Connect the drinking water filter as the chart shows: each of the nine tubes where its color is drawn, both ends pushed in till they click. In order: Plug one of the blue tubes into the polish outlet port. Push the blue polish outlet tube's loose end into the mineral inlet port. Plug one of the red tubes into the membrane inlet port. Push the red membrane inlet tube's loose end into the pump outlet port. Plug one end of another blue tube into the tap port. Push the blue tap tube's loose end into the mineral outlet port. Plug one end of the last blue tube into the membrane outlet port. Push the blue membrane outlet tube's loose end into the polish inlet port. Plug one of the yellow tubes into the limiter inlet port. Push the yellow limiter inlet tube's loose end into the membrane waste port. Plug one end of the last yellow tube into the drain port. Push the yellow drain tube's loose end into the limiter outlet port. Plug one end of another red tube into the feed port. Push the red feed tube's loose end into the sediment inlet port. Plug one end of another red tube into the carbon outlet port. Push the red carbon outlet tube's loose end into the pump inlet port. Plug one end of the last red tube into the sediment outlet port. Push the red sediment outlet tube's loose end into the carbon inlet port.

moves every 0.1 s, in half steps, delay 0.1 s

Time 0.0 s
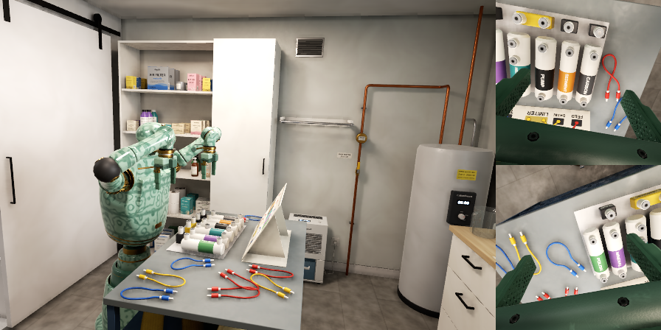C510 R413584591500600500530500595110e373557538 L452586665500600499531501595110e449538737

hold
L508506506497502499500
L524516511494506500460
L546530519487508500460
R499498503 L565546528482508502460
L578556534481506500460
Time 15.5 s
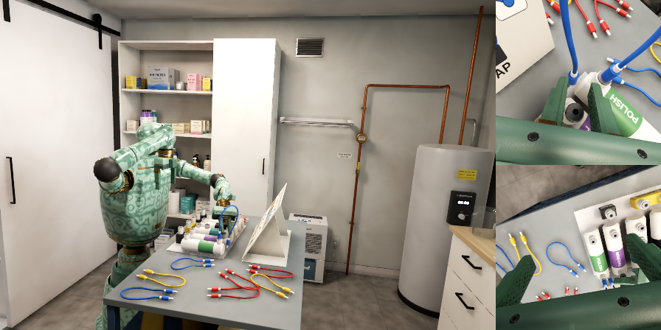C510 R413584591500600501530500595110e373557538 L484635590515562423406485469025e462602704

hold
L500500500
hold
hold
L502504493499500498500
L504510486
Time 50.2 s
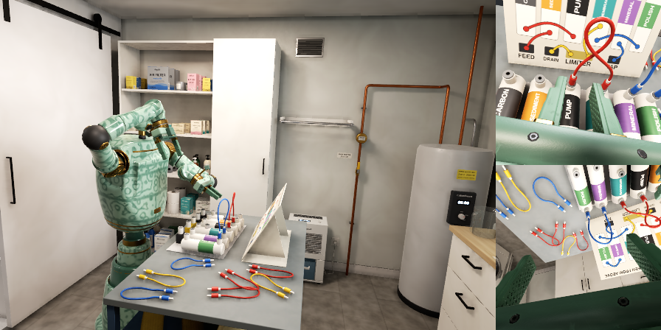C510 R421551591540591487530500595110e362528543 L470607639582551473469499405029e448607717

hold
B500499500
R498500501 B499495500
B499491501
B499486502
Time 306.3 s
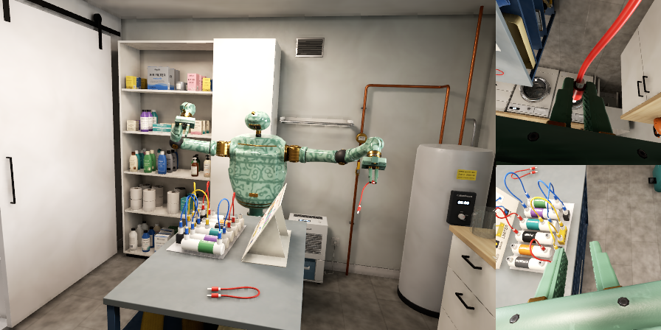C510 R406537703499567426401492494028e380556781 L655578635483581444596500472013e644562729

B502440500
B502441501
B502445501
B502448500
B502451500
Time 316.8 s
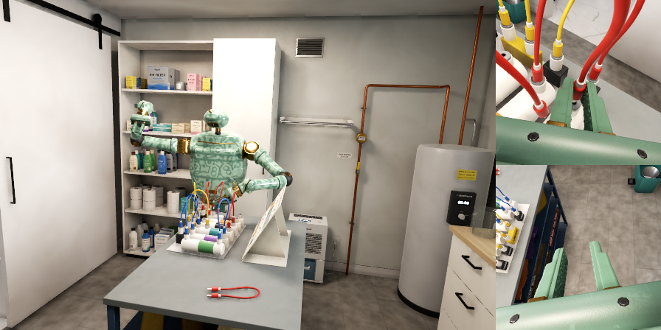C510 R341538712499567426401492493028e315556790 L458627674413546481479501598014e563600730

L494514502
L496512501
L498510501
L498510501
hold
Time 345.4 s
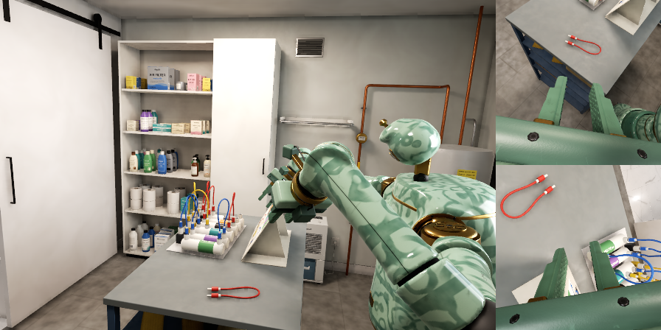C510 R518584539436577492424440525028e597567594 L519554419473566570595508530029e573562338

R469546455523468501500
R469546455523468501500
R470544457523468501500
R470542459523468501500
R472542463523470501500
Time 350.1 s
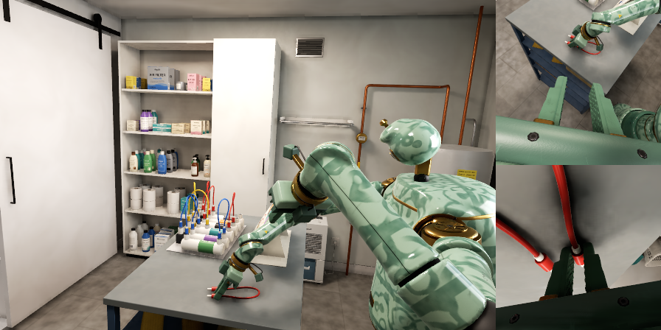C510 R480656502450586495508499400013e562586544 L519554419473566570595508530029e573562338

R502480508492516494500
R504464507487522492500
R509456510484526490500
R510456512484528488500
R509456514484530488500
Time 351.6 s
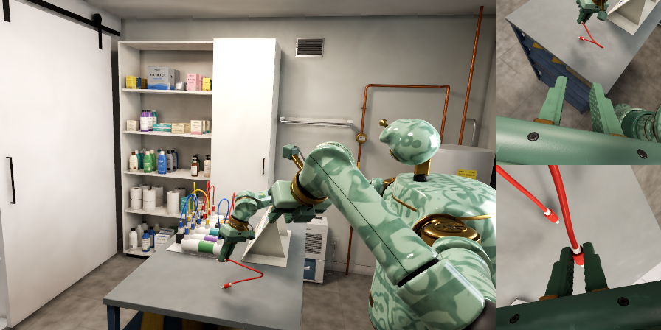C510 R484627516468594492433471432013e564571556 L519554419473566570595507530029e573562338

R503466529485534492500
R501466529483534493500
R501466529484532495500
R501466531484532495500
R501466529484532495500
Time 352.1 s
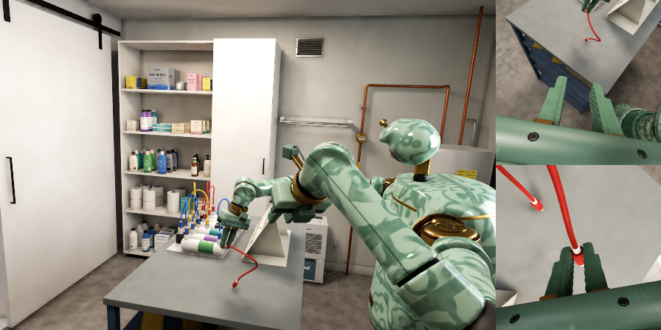C510 R484619523470595488415468457013e565568560 L519554419473566570595507530029e573562338

R499466532484532495500
R498466532482532497500e510500520
R498466532480534498500
R498468532481534500500
R498468532481532500500
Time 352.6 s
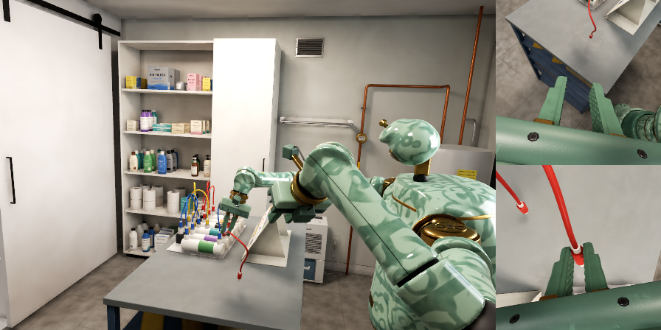C510 R484610532469593481406467490013e568567565 L519554419473566570595507530029e573562338

R498466532481530500500
R496466533479530500500
R496466533478530503500
R496466533478530505500
R498466532478530505500
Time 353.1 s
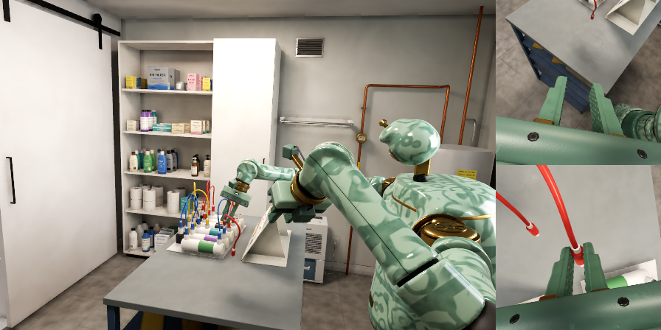C510 R483601540462589474408467523013e572566571 L519554419473566570595507530029e573562338

R497466530478528505500
R497466530477528507500
R497466530477528507500
R497466530475526508500
R496466526475524508500
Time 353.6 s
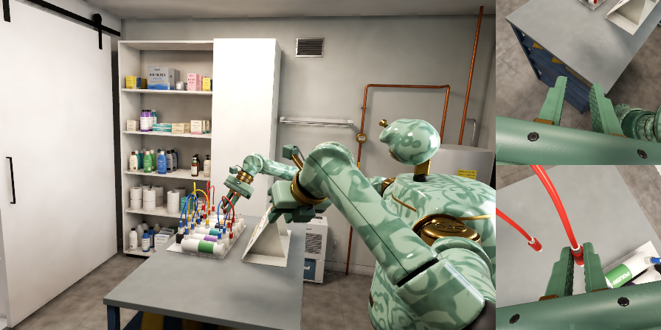C510 R482592549449580468420470553013e577567578 L519554419473566570595507530029e573562338

R497466524476524510500
R499466523476524510500
R500468521474524510500
R500468519474522510500
R501470516473522508500
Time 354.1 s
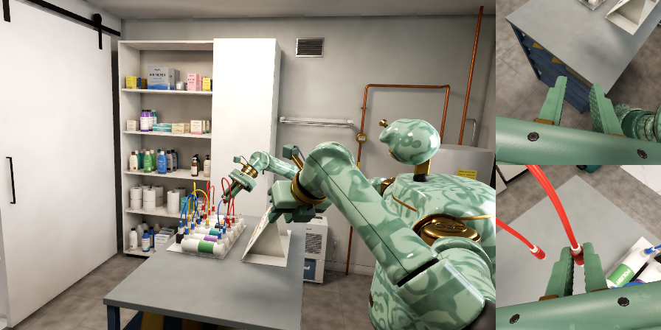C510 R481583555434566464438480576013e584572585 L519554419473566570595507530029e573562338

R502470512473520508500
R504472511473520508500
R502478508475518508500
R502482506479516507500
R501488502483512505500
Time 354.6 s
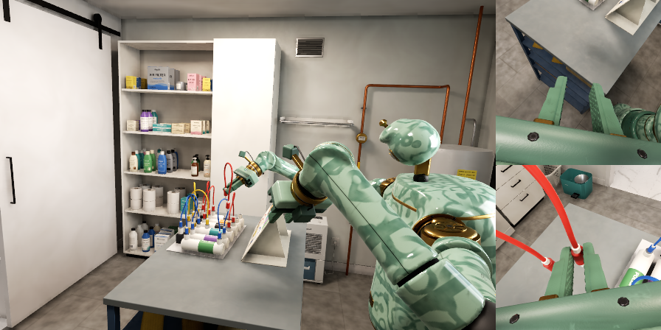C510 R482577558424553462453494588013e588576587 L519554419473566570595507530029e573562338

R502494499490506503500
R502498499496502501500
hold
hold
hold
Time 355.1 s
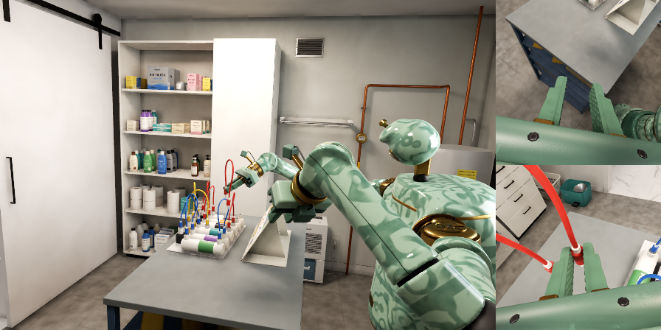C510 R482576558422550463456499590013e590578588 L519554419473566570595507530029e573562338

B500498500
B500495500
B501490500
B501486500
B501481500
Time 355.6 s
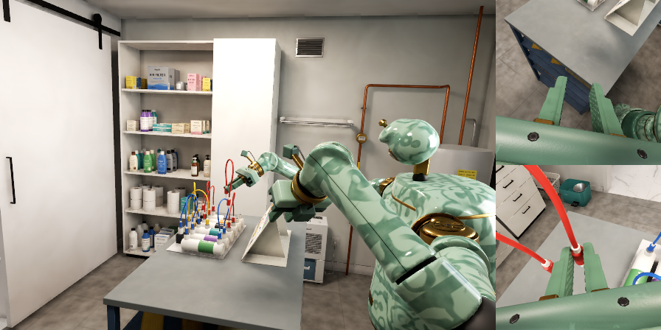C510 R482576561422550463456499590013e590578590 L520554422473566570595507530029e573562341

B501477500
B502473501
B502468501
B502464501
B502460500
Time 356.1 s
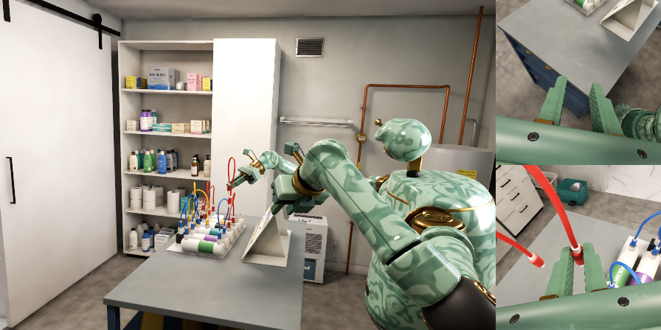C510 R484576574422550463456499590013e592578603 L522555435473566570595507530029e576562353

B502458500
B503454501
B503451501
B503448501
B503445501
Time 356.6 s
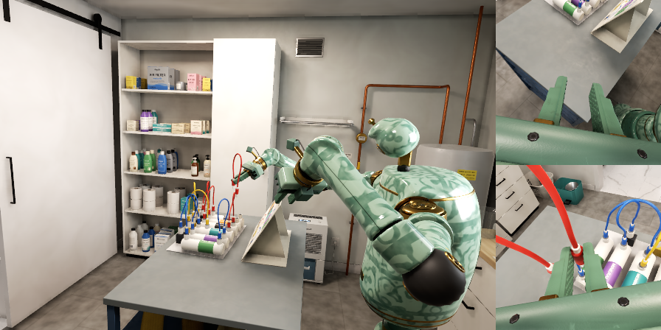C510 R489576601422550462456499590013e597578631 L527554462472566570595507531029e581562381

B503441501
B503440500
B504438501
B504437501
B504434501
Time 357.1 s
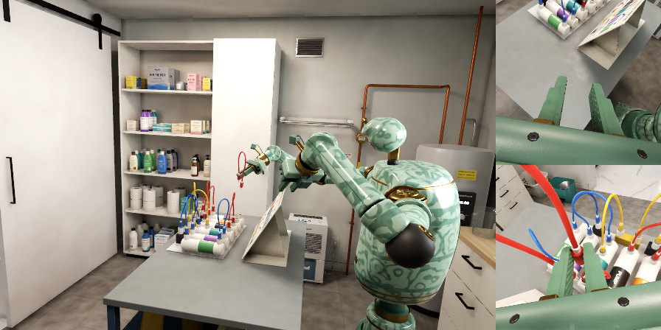C510 R493576629422550462456499590013e601578656 L532554490472566570595507531029e586562406

B504433501
B504432501
B504433501
B504431501
B504432501
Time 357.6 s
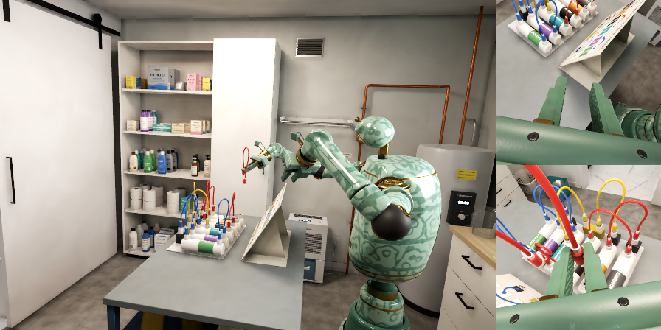C510 R499576664422550462455499589013e606578691 L538554525472566569595507531029e592562442

B504431501
B504433501
B504434501
B503434501
B503435501
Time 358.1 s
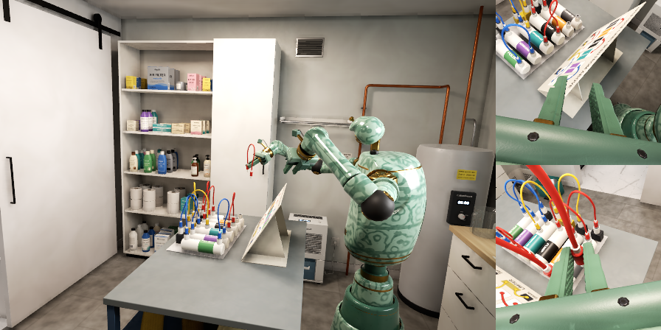C510 R504576699422550461455499589013e611578727 L544554560472566569595507532029e598562477

B504436501
B504440500
B503441500
B503444501
B503446501
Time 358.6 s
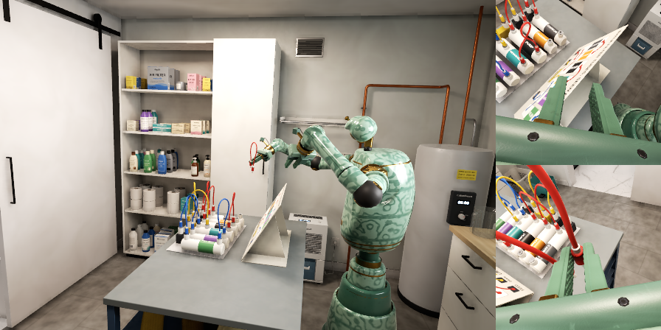C510 R509576731422550461455499589013e616578759 L549555592472566569595507532029e604562510

B503450501
B503453501
B503456501
B502459500
B502463500
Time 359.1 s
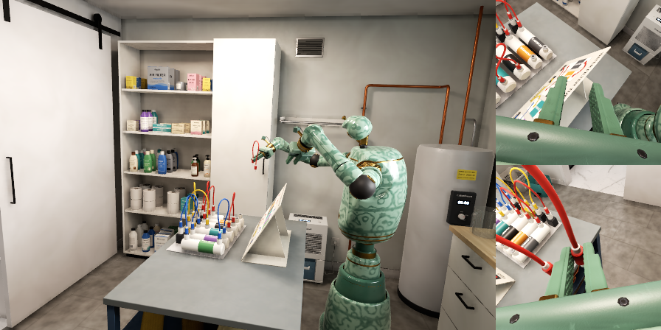C510 R513576758422550461455499589013e620578789 L553554619471566569594507532029e609562540

B502467500
R499498498 B502471501
B501475501
B501479500
B501484500
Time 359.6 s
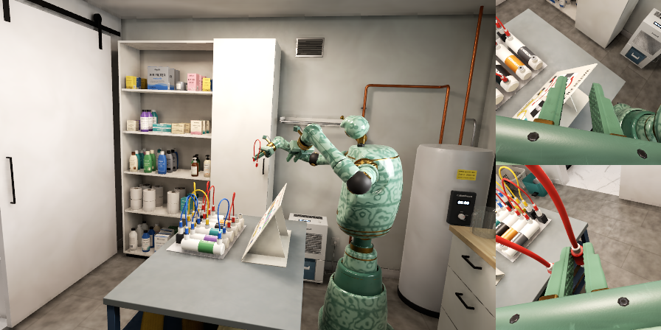C510 R515576771423550461454499589013e622578802 L555554633471566569594507532029e611562552

B501488500
B500492500
hold
hold
hold
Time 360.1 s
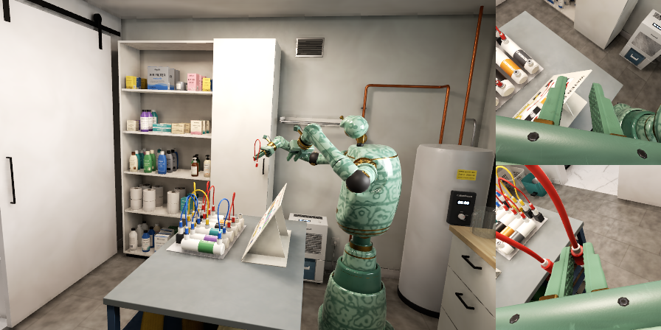C510 R516576775423550461454499589013e623578808 L556554637471566569594508532029e612562558

hold
hold
hold
hold
hold
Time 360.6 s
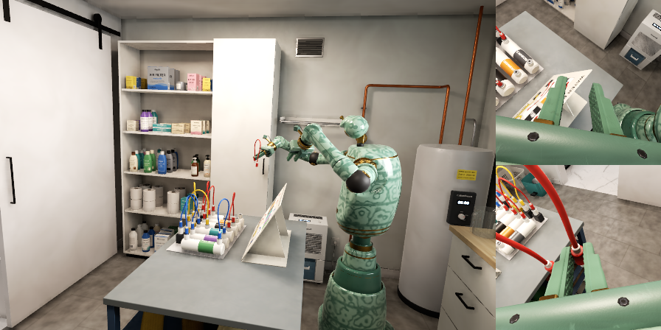C510 R516576775423550461454499589013e623578808 L556554637471566569594507532029e612562558

B500498503
B500494511
B501487524
B501479537
B502473548
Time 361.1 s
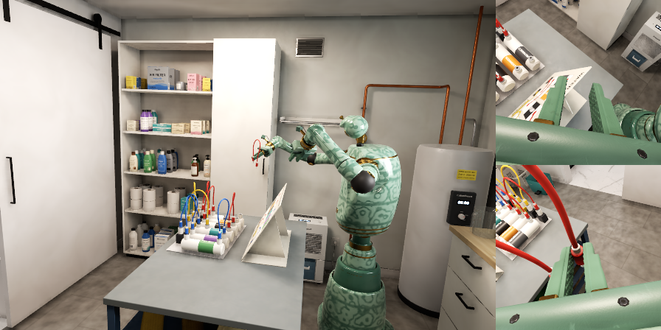C510 R511576770425550456449499586013e616578809 L560555634467566567592507538029e621562559

B502468557
B503463566
B504460572
B504458576
B504456579
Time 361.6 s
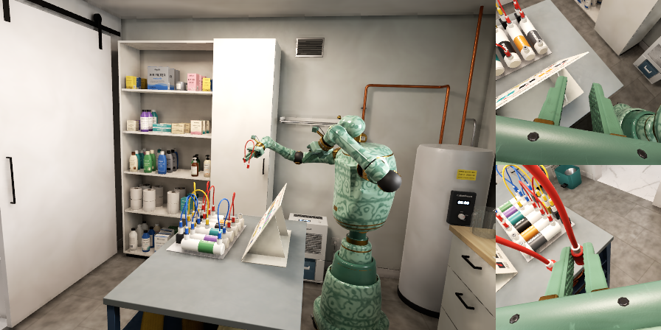C510 R497576751436550441432499573013e595578811 L575554629453566558582508557029e646562567

B504456578
B504458575
B503460572
B503464564
B502469555
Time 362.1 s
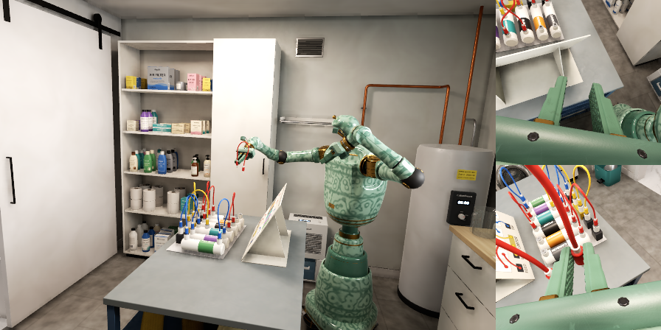C510 R487576720457550425413499550013e559578806 L596554627438566542561508579029e686562591

B502476544
B501482532
B501489519
hold
B500499502
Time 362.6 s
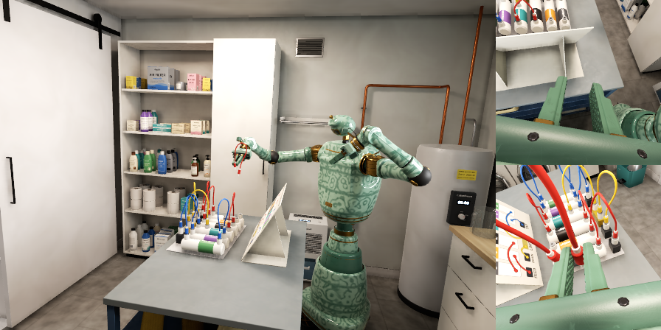C510 R485576709465550421409499540013e548578802 L603554628434566535553508585029e697562601

B499499502
B500498504
B500497506
B500496508
B500495509
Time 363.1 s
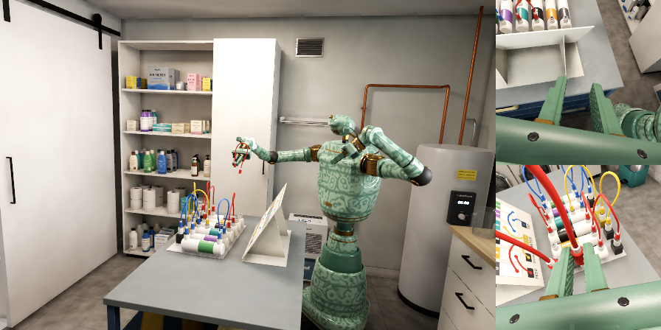C510 R485576707466550420408499539013e546578801 L605554628433566534551507585029e699562603

B500494510
B500493512
B501492514
B501492515
B500491516
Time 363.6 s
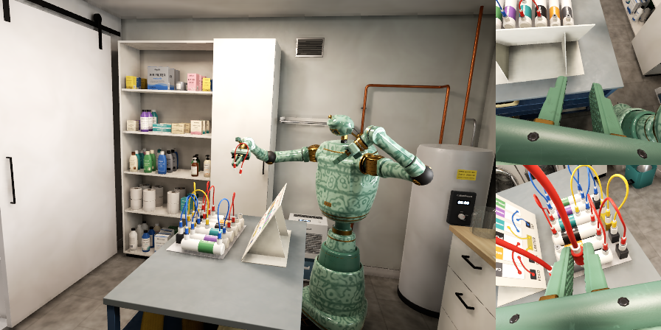C510 R484576703469550419406499535013e543578799 L608554628432566532548508587029e702562606

B500491516
B500491517
B501490517
B501489518
B500490518
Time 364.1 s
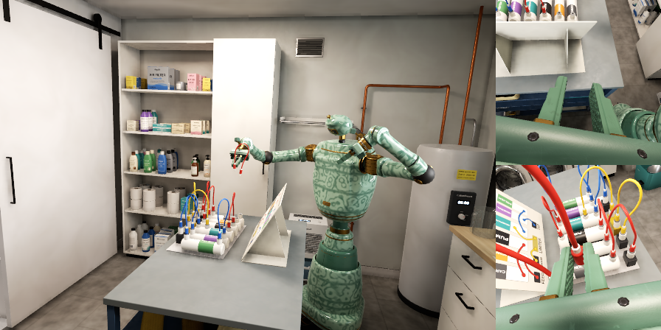C510 R484576695475550417404499528013e535578795 L612554629430566527542507591029e708562615

B500490518
B500490518
B501490518
B501491517
B500491516
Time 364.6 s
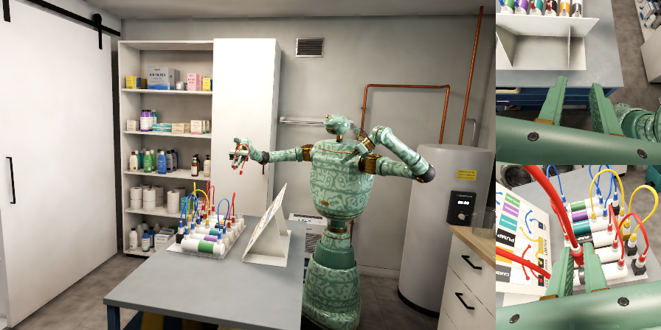C510 R485576688480550415402499522013e529578791 L617554631428566522536507593029e714562622

B500491515
B500492515
B500493513
B500493511
B501494510
